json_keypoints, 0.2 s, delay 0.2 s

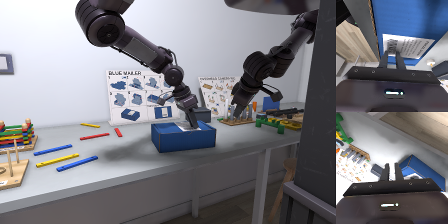R 302 -96 149, 59 -19 -79, -38 80 -47, 14. L 395 35 89, -2 -40 -91, 100 -5 0, 20. Base. Camera -305 394 302, 92 -33 -21, -33 -94 1
{"right": {"points": [231.5, -73.3, 243.4, 308.1, -109.7, 156.8, 295.3, -82.4, 140.8]}, "left": {"points": [397.7, 84.0, 198.6, 415.0, 34.4, 88.8, 374.8, 36.5, 88.9]}, "base": [0.0, 0.0, 0.000]}

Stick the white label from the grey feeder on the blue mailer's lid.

{"right": {"points": [232.3, -73.9, 243.2, 308.9, -110.2, 156.6, 296.1, -82.9, 140.6]}, "left": {"points": [457.0, 80.9, 198.6, 474.6, 31.0, 89.0, 434.3, 33.2, 89.0]}, "base": [0.1, 0.2, 0.000]}
